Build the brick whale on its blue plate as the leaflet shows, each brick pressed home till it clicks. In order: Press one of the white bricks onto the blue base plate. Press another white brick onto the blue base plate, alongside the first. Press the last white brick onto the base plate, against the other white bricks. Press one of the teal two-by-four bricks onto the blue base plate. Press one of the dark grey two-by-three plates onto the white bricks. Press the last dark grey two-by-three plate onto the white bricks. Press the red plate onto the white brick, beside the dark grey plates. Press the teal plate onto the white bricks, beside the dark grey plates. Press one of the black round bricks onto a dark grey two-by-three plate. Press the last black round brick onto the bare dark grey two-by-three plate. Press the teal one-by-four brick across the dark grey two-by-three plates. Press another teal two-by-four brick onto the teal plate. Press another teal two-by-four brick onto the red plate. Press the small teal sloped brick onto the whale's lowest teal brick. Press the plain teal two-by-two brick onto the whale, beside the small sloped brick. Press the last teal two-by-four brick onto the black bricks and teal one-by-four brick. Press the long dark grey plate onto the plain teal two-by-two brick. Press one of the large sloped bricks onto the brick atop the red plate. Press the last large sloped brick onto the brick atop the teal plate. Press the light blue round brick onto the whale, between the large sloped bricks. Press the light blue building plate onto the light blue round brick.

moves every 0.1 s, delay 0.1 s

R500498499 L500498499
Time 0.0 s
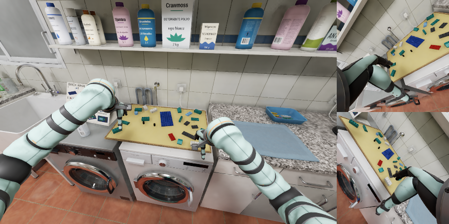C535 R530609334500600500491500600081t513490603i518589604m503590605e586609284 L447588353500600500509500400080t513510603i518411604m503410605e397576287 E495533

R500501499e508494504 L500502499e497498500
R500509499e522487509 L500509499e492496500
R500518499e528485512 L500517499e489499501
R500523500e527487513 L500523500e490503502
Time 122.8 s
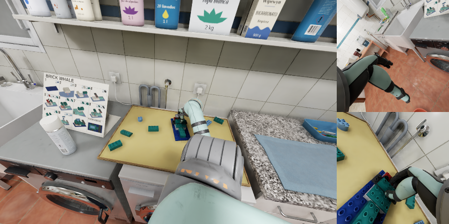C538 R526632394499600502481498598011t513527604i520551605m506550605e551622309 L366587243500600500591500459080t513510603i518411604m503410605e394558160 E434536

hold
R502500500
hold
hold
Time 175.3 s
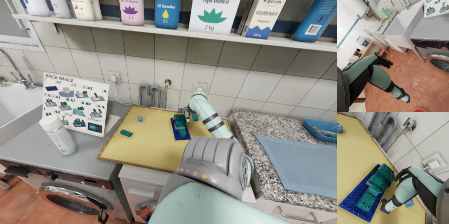C538 R533621381499600494500506600034t513506597i513569593m505537562e574607306 L366587243500600500591500459080t513510603i518411604m503410605e394558160 E434536

R535509457501518500500t500503498i500497500e507510447
R535513458501518499500t500501500i500497500e503509444
R535516457501518499500t500504499i501495499m500500499e500505441
R535520457501518499500t500502500i500499500m500500501e504494438
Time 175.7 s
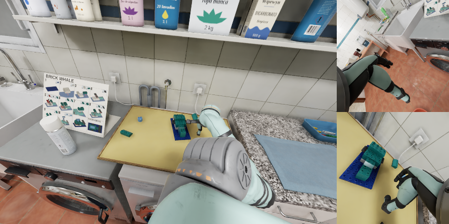C538 R548625364499600497526503597028t513511591i513566592m505537562e577610284 L366587243500600500591500459080t513510603i518411604m503410605e393558160 E434536

R535522459501517499500i500501500m500500501e499491439
R532522462501516499500e489496445
R526522468501513499500i500501500e492491456
R517519480500508499500m500500499e501487473
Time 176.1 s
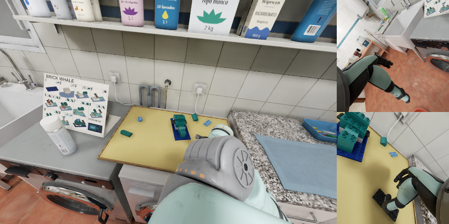C538 R563634346499600500550501587025t513513591i513565591m505537563e576608258 L366587243500600500591500459080t513510603i518411604m503410605e393559160 E434536

R509514490500504499500e504489488
R504508496
hold
hold
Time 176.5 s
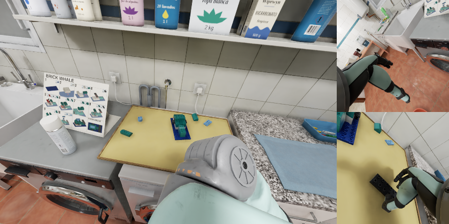C538 R568641340501600501557499582025t513513591i513566591m505537562e576604250 L366587243500600500591500459080t513510603i518411604m503410605e394558160 E434536

hold
hold
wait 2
R500499501
hold
